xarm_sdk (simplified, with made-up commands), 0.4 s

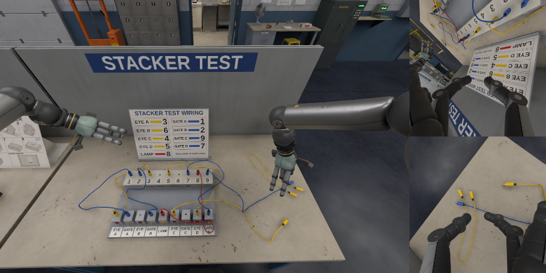R 506 -366 175, -16 -36 -92, -72 68 -14, 24, tips 0 -22 145, 23 103 129, 0 20 147, -23 99 132. L 615 364 314, 22 -72 -65, 61 62 -49, 23, tips 0 21 145, 23 -102 129, 0 -19 147, -23 -99 133. Base. Head 0 45. Camera 138 1 790, 70 0 -71, 0 -100 0
right.set_servo_cartesian([506.4, -365.5, 175.3, -171.2, -21.5, -136.9])
right.set_gripper_position(159)
right.move_thumb(0.0, -21.5, 144.7)
right.move_index(23.0, 102.7, 129.1)
right.move_middle(0.0, 19.7, 146.7)
right.move_ring(-23.0, 99.4, 132.0)
left.set_servo_cartesian([615.0, 364.3, 314.1, -143.2, 35.3, 159.0])
left.set_gripper_position(154)
left.move_thumb(0.0, 21.1, 144.8)
left.move_index(23.0, -102.4, 129.1)
left.move_middle(0.0, -19.4, 146.6)
left.move_ring(-23.0, -98.6, 132.7)
base.move(0.0, 0.0, 0.0)
head.move(0.0, 45.0)

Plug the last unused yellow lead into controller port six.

right.set_servo_cartesian([501.9, -428.5, 120.7, -174.8, -32.0, -130.3])
right.set_gripper_position(158)
right.move_thumb(0.0, -21.4, 144.8)
right.move_index(23.0, 103.0, 128.8)
right.move_middle(0.0, 20.4, 146.2)
right.move_ring(-23.0, 103.5, 127.9)
left.set_servo_cartesian([614.9, 364.0, 314.2, -143.3, 35.2, 158.9])
left.set_gripper_position(155)
left.move_thumb(0.0, 21.0, 144.7)
left.move_index(23.0, -102.2, 129.4)
left.move_middle(0.0, -19.5, 146.6)
left.move_ring(-23.0, -102.0, 129.3)
base.move(0.1, 0.1, 0.0)
